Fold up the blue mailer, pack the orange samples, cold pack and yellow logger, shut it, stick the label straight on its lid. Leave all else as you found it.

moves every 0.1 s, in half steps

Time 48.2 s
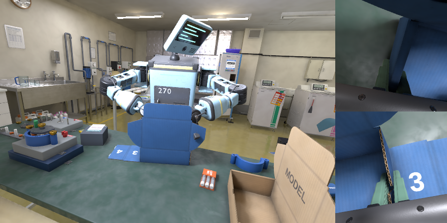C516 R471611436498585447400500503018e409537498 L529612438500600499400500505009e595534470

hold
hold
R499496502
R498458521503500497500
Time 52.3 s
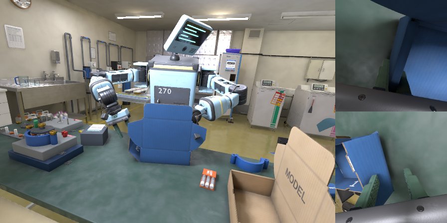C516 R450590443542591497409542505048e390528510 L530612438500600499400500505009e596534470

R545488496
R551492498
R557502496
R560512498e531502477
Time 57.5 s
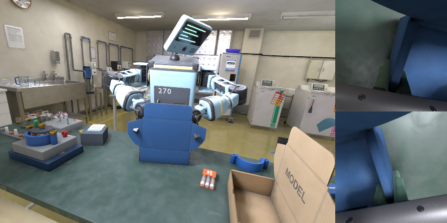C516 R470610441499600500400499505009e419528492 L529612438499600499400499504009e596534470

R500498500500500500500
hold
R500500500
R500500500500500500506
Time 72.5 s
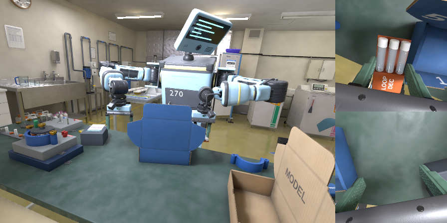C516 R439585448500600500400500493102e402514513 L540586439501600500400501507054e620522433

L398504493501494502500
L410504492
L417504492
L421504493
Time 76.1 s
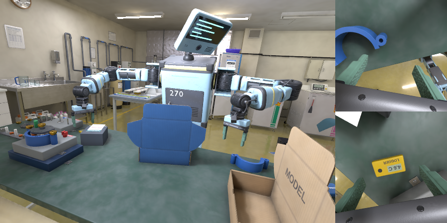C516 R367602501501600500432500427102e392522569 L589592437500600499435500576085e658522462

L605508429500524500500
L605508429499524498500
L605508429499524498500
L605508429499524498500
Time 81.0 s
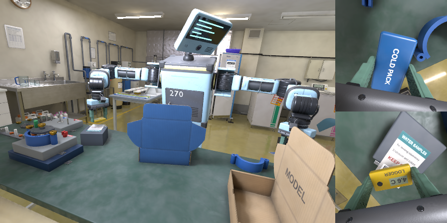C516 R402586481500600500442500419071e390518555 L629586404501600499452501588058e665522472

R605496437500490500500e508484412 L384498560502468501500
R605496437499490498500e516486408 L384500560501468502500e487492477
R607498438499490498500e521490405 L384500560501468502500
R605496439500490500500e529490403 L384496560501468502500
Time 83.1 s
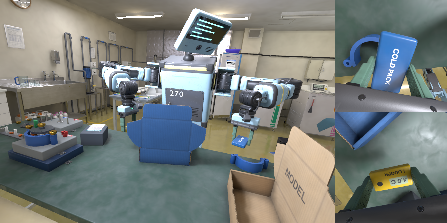C516 R450585452500600500456501410071e403514511 L590585426500600500422500562058e657520462

B492480525
B490474532
B489470537
B488467541
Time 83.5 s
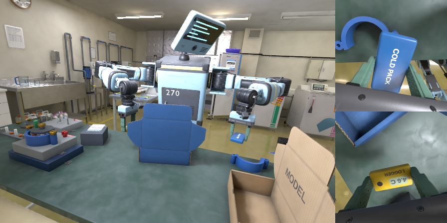C516 R449585452500600500464500407071e398514506 L591585439500600500417500555058e656520480

L499500498 B488465543
B488466542
B489468540
B490471536
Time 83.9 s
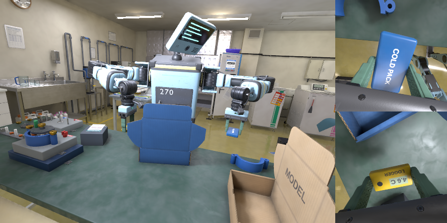C516 R449585451500600500476500403071e392514499 L591585456500600500410500544058e650520505

B491476530
B493482523
B496489514
hold
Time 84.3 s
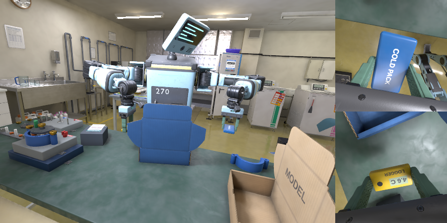C516 R449585451500600500483500402071e388514494 L590585466500600500407500538058e646520519

hold
hold
hold
hold
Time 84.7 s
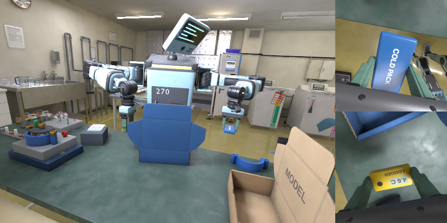C516 R449585450500600500483501402071e388514494 L591585466500600500407500538058e646520519

hold
hold
L493500498
L454500486500496500500
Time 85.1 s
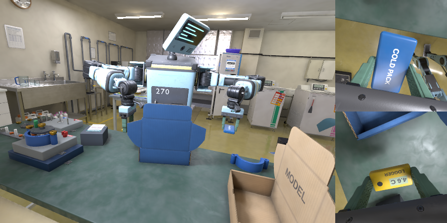C516 R449585451500600500483500402071e388514494 L590585466500600500407500538058e645520519

L410498476500492500500
L387498470500490500500
L384498466500490500500e434494398
L389500469500488500500e427494404
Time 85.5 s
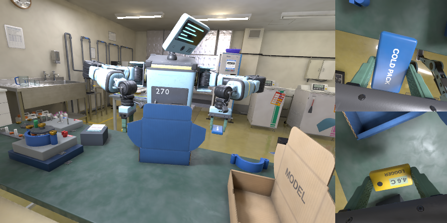C516 R449585450500600500483501402071e388514494 L569585460500600500405500531058e634520499

L387498470498488501500e421498412
L387498470499490502500e415502420
L387498468501490502500e408500426
L387502470500490500500e404502432
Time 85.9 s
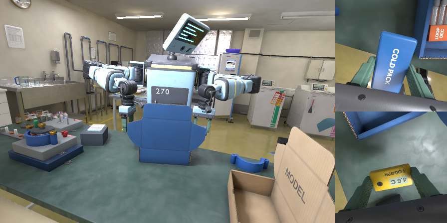C516 R449585451500600500483500402071e388514494 L544585454500600500403500523058e616520481

L389500469498490501500e400502441
L389498469498490501500e398504450
L389498469498490501500e395504459
L389500469500490500500e391504467
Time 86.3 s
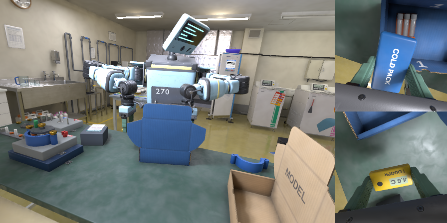C516 R449585451500600500483501402071e388514494 L520585447500600500401500516058e593521470

L389498467501490502500e389504475
L387500470501490502500e387506482
L390500471498490501500
L403510473498492501500
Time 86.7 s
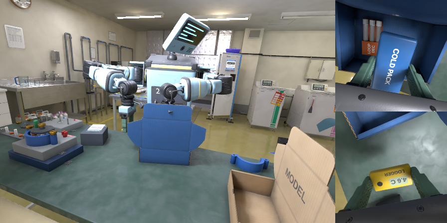C516 R449585451500600501483501402071e388514494 L496585441500600501400500508058e568522467

L421516477498492501500
L456512485
hold
L503500497
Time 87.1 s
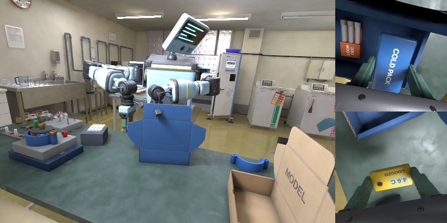C516 R449585450500600500483500402071e388514494 L485588438500600500400500504058e556524468

hold
L502506499
L500534500
L502564499
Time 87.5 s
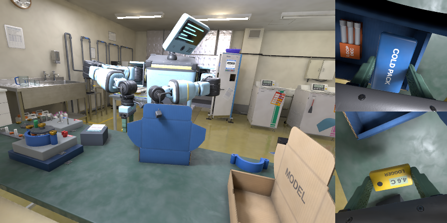C516 R449585451500600500483500402071e388514494 L485590438500600500400500504058e556526468

L502580499e491538505
L500578500e489536505
L500568500
L501558502
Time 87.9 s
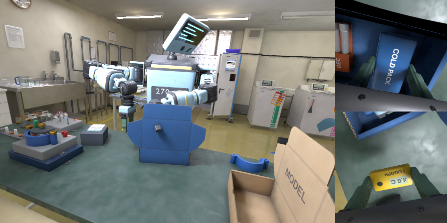C516 R449585451500600501483501402071e388514494 L486607438500600500400500504058e554534469

L500540500
L500530500500502500510
L500516500
L501506502500500500500
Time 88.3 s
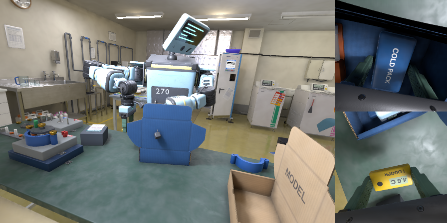C516 R449585451500600500483500402071e388514494 L485614438500600500400500505068e553538470

hold
L502492499
L499454498
L502412499e515446487
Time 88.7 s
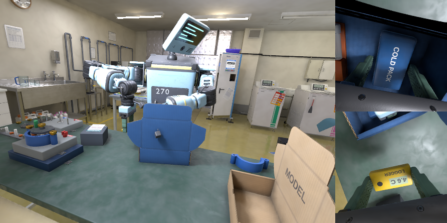C516 R449585451500600501483501402071e388514494 L486610438500600500400500505068e554537469

L515394502
L536402502
L568432504
R508500498 L595462506
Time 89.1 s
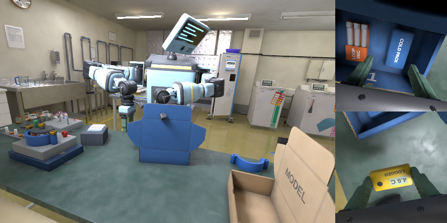C516 R449585451500600500483500402071e388514494 L493590438500600499400500505068e565525467

R546500493500496500500 L610482508e609482504
R586500488500492500500 L612488508e608482513
R608500484500490500500 L614494507e604488521
R610502483498490501500 L614494507e601492527
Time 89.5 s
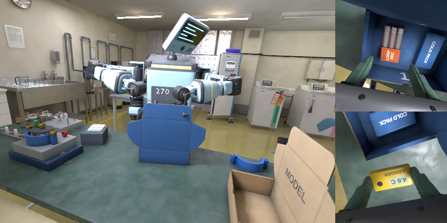C516 R464585448500600501487501401071e400514486 L517587440500600499400500505068e588522469

R605502483498490501500 L612494508e597492533
R601502484500492500500 L612492508
R595504482500494500500 L612492508
R586508480 L604492506
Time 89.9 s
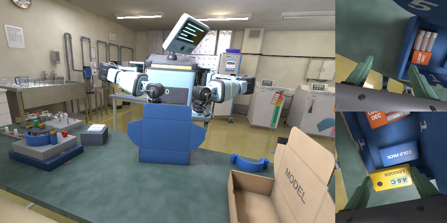C516 R485586444499600501493501400071e419516477 L541586441500600500400500505068e609521477

R577508478498498499500 L566496504
R569508478499498498500e569506487
R542506486e546502493
hold
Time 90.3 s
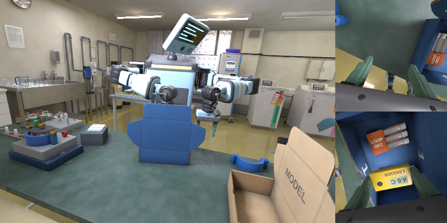C516 R499588440500600501495501400071e433518474 L550586441500600500400500505068e615521481

hold
hold
hold
R499498498
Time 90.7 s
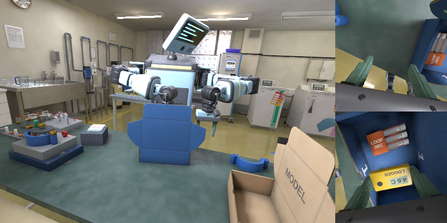C516 R499587440500600500495500400071e433518474 L549585441500600500400500505068e615521481

L500498500
hold
hold
L499500498
hold
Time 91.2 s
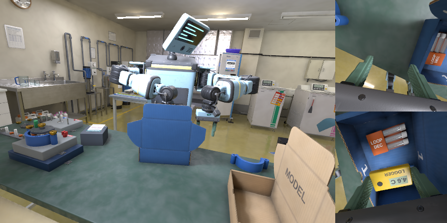C516 R499587440500600500495500400071e433518474 L549585441500600500400500505068e615521481

L500500500
R500518500 L502486499497512503494
R500550500 L505464495491534511500e524482518
R502576501500498500500 L508446492488548516489
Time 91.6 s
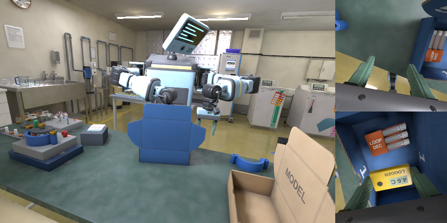C516 R499592439500600500495500400071e433520474 L550582441496600497401497516062e617519483

R504582501 L509440493486554516500
R502576499 L507440494486554516495
R502562499498500501500 L507440494486554516500
R500548500 L507440494486554516495
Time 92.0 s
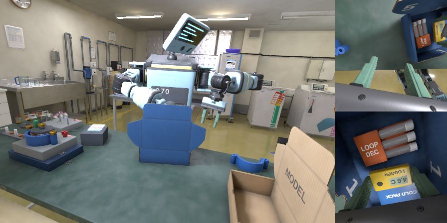C516 R500608439500600500495500400071e436530475 L551569439482598491416489554052e625516489

R500538500e508516500 L507442494486556516500
R500524500500500500510 L506442492486556516495e520492519
L506444490486554516500e515492515
R500484500 L498452478484554517500e501498502
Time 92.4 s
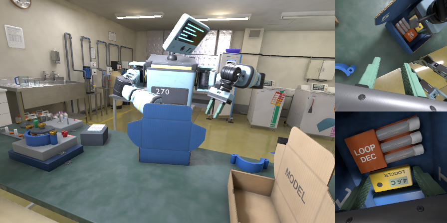C516 R500614439500600500495500400081e437532475 L553556437466594492446488583042e629515493

R500454500 L490470457486554516500e482506482
R500430500 L480488437486554516500e462512463
R498426501 L473502418486556516500e444518447
R499424498 L465522421486550516500e434524444
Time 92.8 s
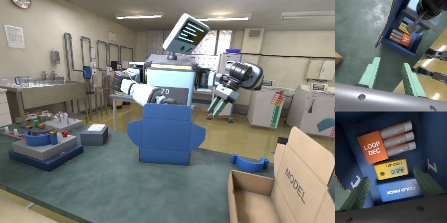C516 R500601440500600500495500400081e435525474 L549552425452588499485493599042e621517486

R500428500 L453550438489538512500e436532450
R492418502501500496491 L458552462491524507500
R474406511501500487500 L477530484
R460394513500500479482e416452518
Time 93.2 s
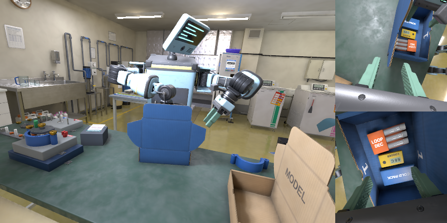C516 R497583440504600500495500400072e428516475 L541561416447585505505497600042e611523478

R457394516502500477500e415454524
R459396516502500479491
R461396515500500479500
R461396515500500479491
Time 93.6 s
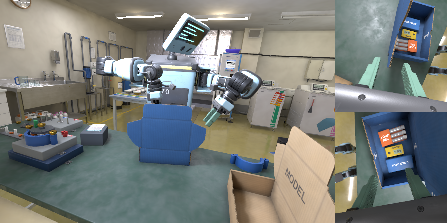C516 R488560444520598499495500400054e410508481 L541561416448585504505498600042e611522479

R458394514502500479500e437470534
R463400496502500479495
R473416464502500477500
R486438427502500477500
